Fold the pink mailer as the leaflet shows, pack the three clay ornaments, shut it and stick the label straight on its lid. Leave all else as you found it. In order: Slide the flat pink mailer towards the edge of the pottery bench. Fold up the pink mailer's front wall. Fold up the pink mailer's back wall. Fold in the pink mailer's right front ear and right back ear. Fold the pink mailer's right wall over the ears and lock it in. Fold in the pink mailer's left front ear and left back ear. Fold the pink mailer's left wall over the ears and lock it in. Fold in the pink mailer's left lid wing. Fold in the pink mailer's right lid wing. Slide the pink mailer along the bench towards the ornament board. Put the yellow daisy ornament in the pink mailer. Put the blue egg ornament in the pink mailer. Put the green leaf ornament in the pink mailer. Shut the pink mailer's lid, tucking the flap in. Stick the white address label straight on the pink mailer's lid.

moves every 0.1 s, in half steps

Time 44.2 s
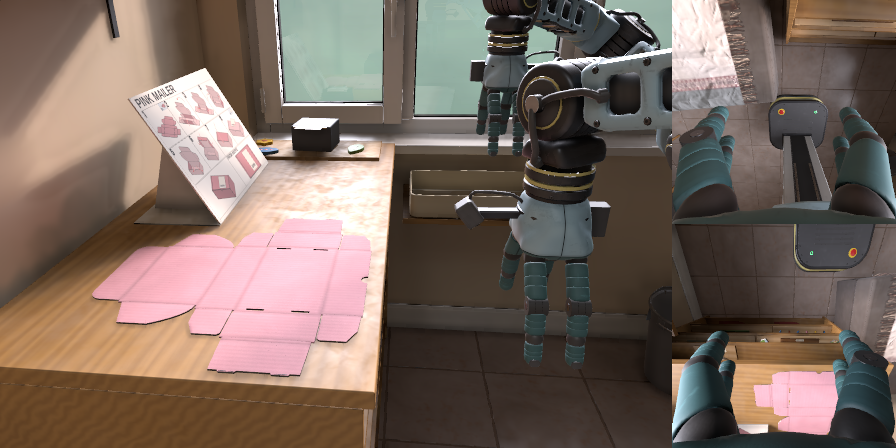C525 R568559460500600500489500401112t519434631i519566631m481566631r481434631e630527497 L552579363500600500512500599112t519566631i519434631m481434631r481566631e588510297

R502498499 L502500499
R502496499 L502496499
R502488499e497488499 L502488499e498490501
R501474497e497474499 L501474497e498476501
R501460497e498458501 L501460497e498460501
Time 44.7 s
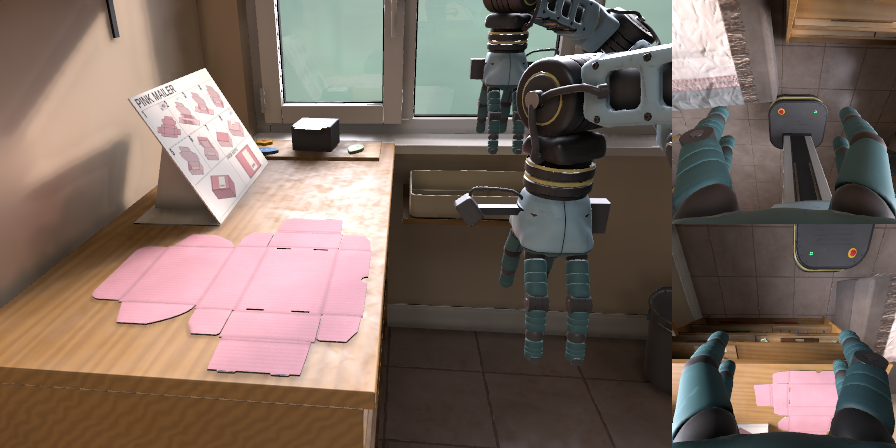C525 R568557460500600500489500401112t519434631i519566631m481566631r481434631e630525497 L552578363500600500512500599112t519566631i519434631m481434631r481566631e588509297

R503446497e499446498 L501448497e500448500
R504434498e498440496 L502434499e500442500
R502428499e498436496 L502428499e502440499
R502430499e497438497 L502430499e500440500
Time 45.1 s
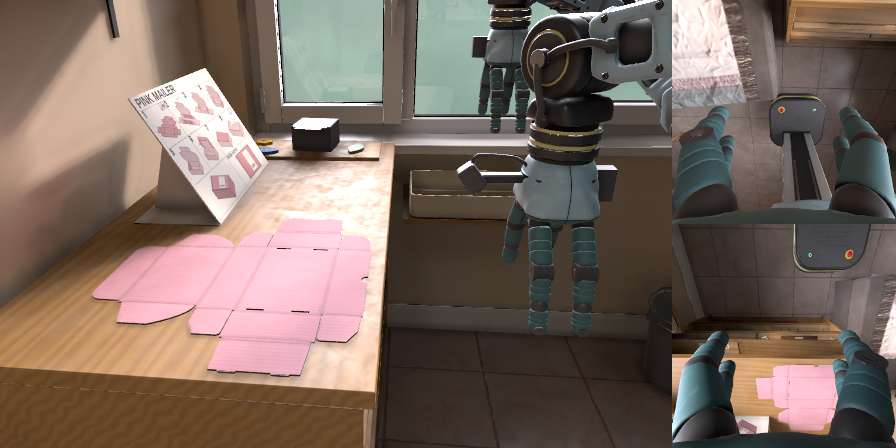C525 R568548460500600500489500401112t519434631i519566631m481566631r481434631e630517497 L552569363500600500512500599112t519566631i519434631m481434631r481566631e588501297

R502436499e497438499 L502436499e500440500
R501440497e497440499 L502440499e498440501
R502440499e499440498 L502440499e498440501
R502438499e499440498 L502440499e500442500
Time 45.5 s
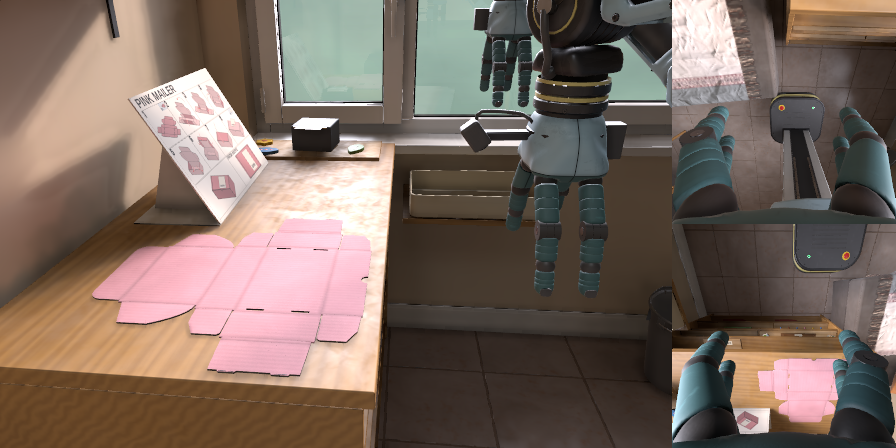C525 R568538460500600500489500401112t519434631i519566631m481566631r481434631e630507497 L552559363500600500512500599112t519566631i519434631m481434631r481566631e588492297

R502440499e499442498 L501442497e500444500
R503444497e498444501 L501444497e500446500
R503444497e498444501 L503444497e498444501
R503442497e498442501 L504442498e498442501
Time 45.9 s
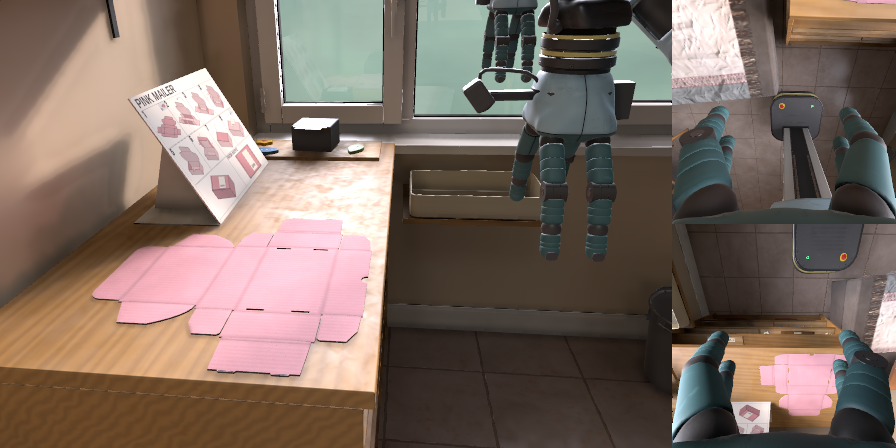C525 R568530460500600500489500401112t519434631i519566631m481566631r481434631e630499497 L551550363500600500512500599112t519566631i519434631m481434631r481566631e588483297

R502440499e498440501 L504440498e498440501
R502438499e499438498 L502438499e498440501
R502440499e499440498 L502440499e498442501
R502442499e499442498 L502444499e498444501
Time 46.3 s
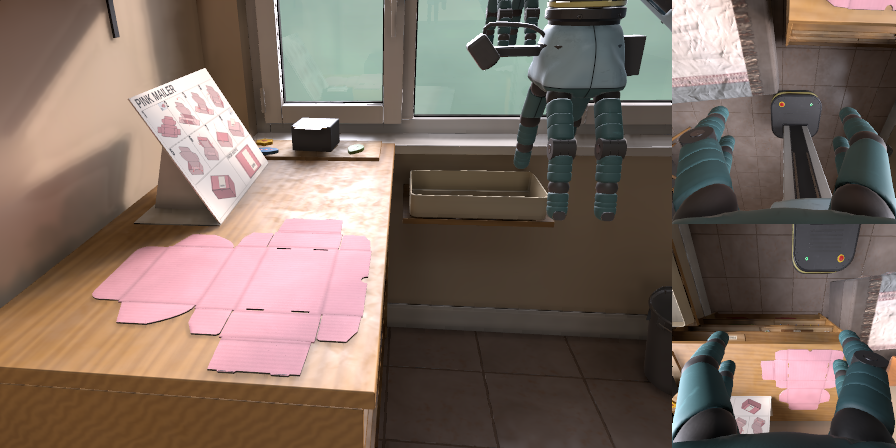C525 R568520460500600500489500401112t519434631i519566631m481566631r481434631e630489497 L552541363500600500512500599112t519566631i519434631m481434631r481566631e588474297

R502444499e498444501 L502444499e498444501
R502446499e498444501 L501448497e498444501
R503452497e499446503 L501454497e496444502
R503464497e499456503 L501466497e496456502
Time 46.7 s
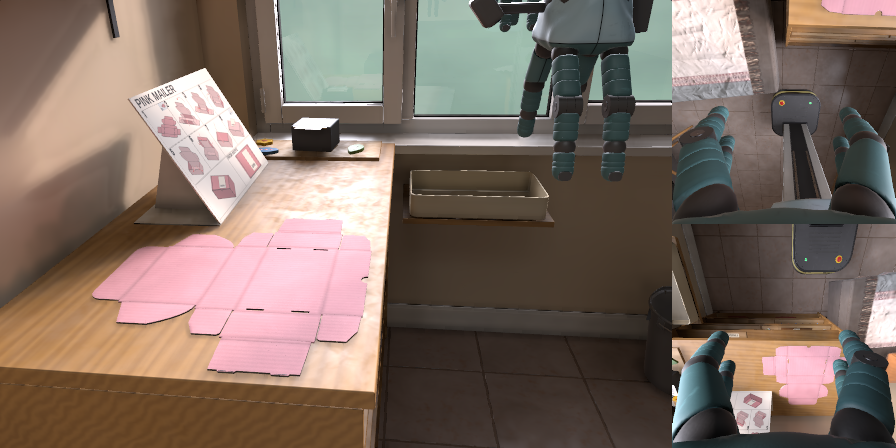C525 R568512460500600500489500401112t519434631i519566631m481566631r481434631e630481497 L552533363500600500512500599112t519566631i519434631m481434631r481566631e588465297

L502478499
hold
hold
hold
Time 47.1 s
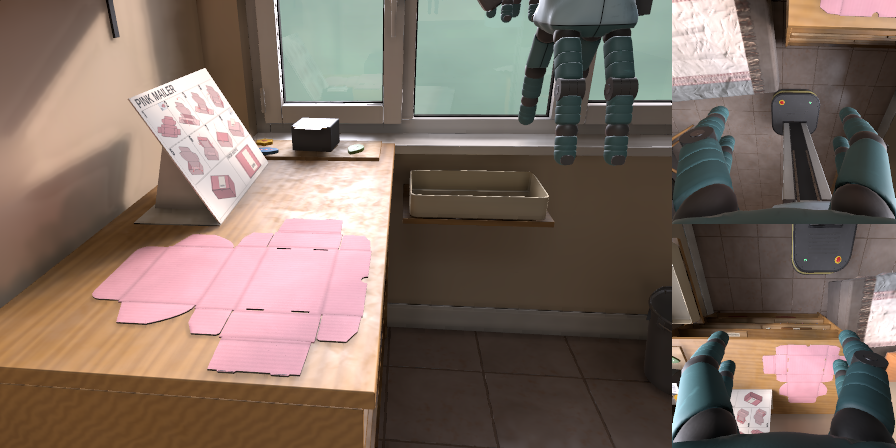C525 R568510460500600500489500401112t519434631i519566631m481566631r481434631e630478497 L551530363500600500512500599112t519566631i519434631m481434631r481566631e588461297

L503498497
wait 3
R502498499 L502500499500504500500
L500502500500512500500
L499504503500524500500
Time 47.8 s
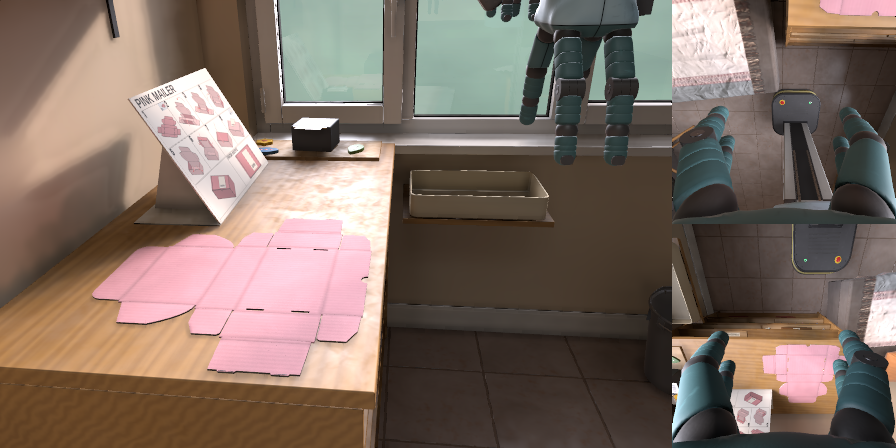C525 R568510460500600500489500401112t519434631i519566631m481566631r481434631e630478497 L552530363500600500513500599112t519566631i519434631m481434631r481566631e588462297

L495508504500540500500
L493512505503556501500
L490516507503572501500
L488520507503586503500e463542490
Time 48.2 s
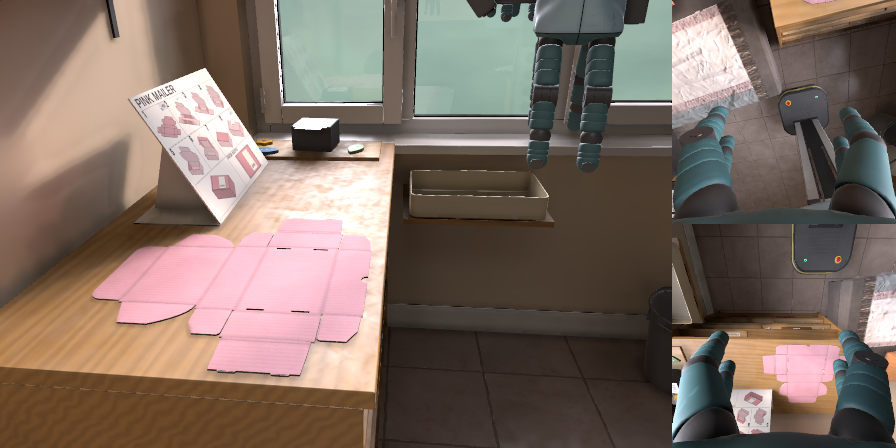C525 R568510460500600500489500401112t519434631i519566631m481566631r481434631e630478497 L550532364500600500538500592112t519566631i519434631m481434631r481566631e585464296

L484522509503600503500e458550490
L481526511504612505500e455560487
L475528509504622505500e457566486
L472532506505630507500e459572485
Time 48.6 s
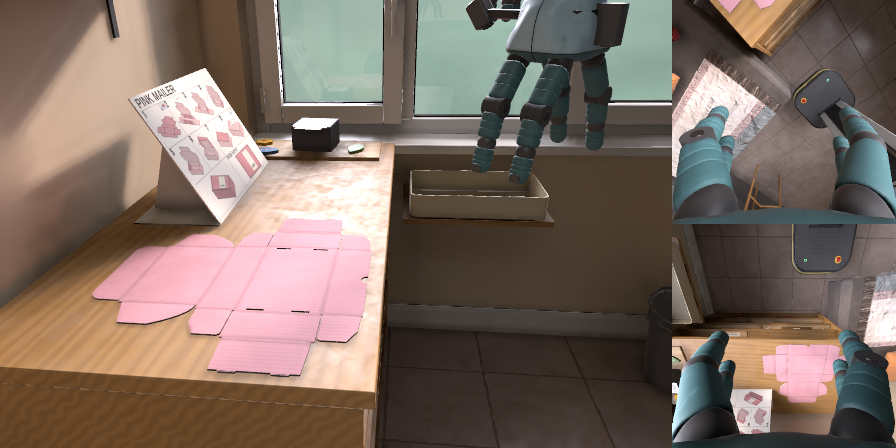C525 R568510460500600500489500401112t519434631i519566631m481566631r481434631e630478497 L547536366499600502582500557112t519566631i519434631m481434631r481566631e578473295

L469534503506636508500e460578485
L462534499506640513500e463584481
L458536494505642515500e468586481
L455540487503642516500e473590479
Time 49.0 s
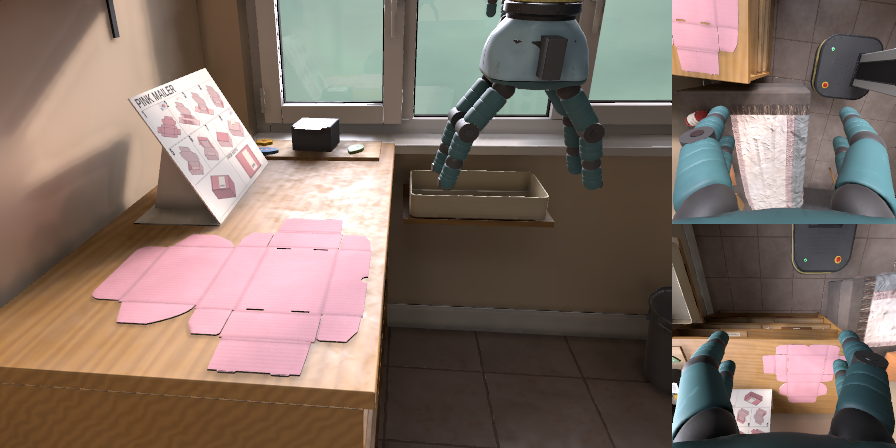C525 R568510460500600500489500401112t519434631i519566631m481566631r481434631e630478497 L542541366497600506599504488112t519566631i519434631m481434631r481566631e572485292

L453542481501640517500e480592478
L451546473498638520500e486592478
L450548465496634521500e492590477
L451550458492628521500e500588474
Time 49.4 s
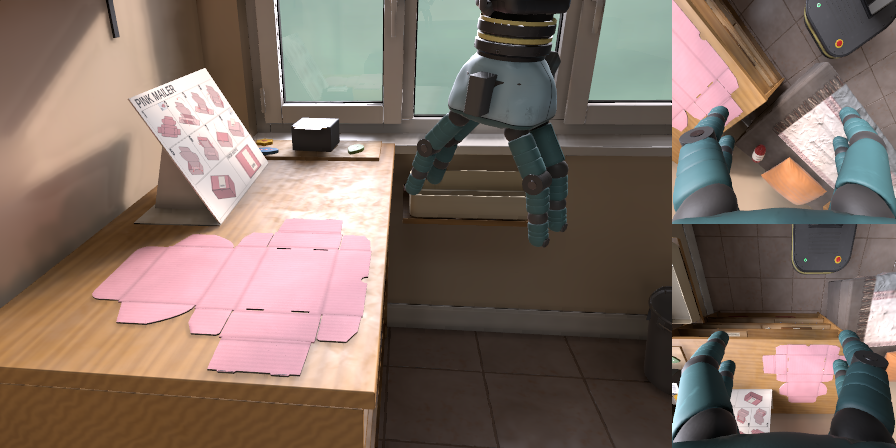C525 R568510460500600500489500401112t519434631i519566631m481566631r481434631e630478497 L534548363493599510564512424112t519566631i519434631m481434631r481566631e570499288

L452550451489622520500e503584477
Re497498499 L456552445486614519500e508580479
L458552440486606517500e514574477
L464552437483596516500e515570480
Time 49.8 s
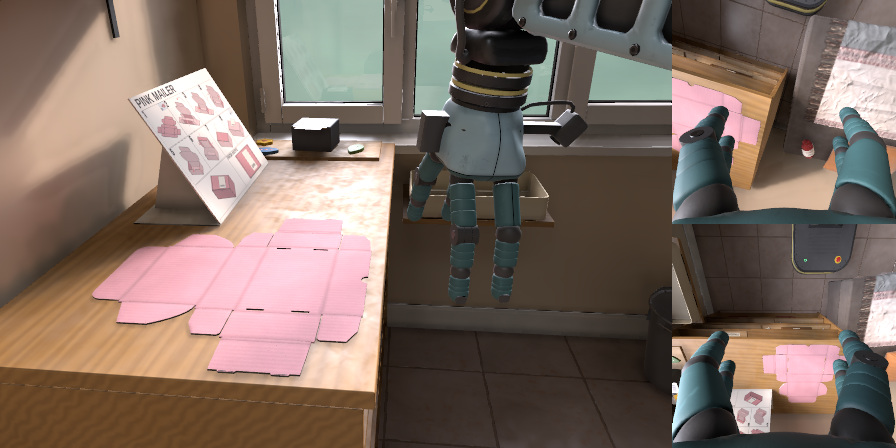C525 R568510460500600500489500401112t519434631i519566631m481566631r481434631e630478497 L526556355490599509506510401112t519566631i519434631m481434631r481566631e571511285

L470548437481588512500e516558482
L475546439481578511500e517552484
L479540442482568508500e516544486
L484534448485556506500e516536486
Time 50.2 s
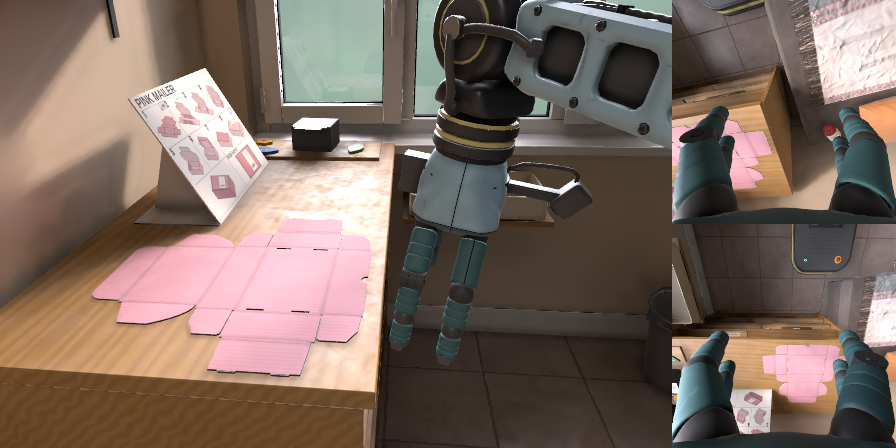C525 R568510460500600500489500401112t519434631i519566631m481566631r481434631e630478497 L521564346487599505462500407112t519566631i519434631m481434631r481566631e573520282

L490528456486546504500e513530490
L494522466488534503500e510522493
L496514476492524501500e508516494
hold
